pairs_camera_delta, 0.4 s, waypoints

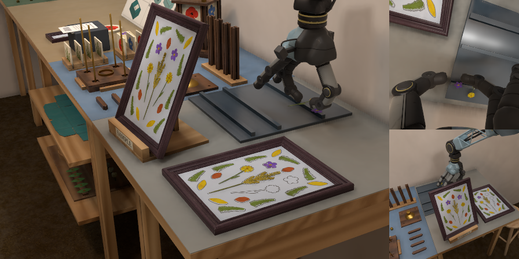R 247 -60 1241, 2 89 45, -58 -36 73, 27, tips 0 -26 158, 30 125 157, 0 24 160, -30 124 157. Camera 560, -4 -90 -44

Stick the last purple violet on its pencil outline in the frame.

position x=+37 y=-4 z=+51 rotation rx=-0.9 ry=-1.2 rz=-1.6 grip=-1 thumb thumb_x=+0 thumb_y=+0 thumb_z=+0 index index_x=+0 index_y=+0 index_z=+0 middle middle_x=+0 middle_y=-1 middle_z=+0 ring ring_x=+0 ring_y=+0 ring_z=+0
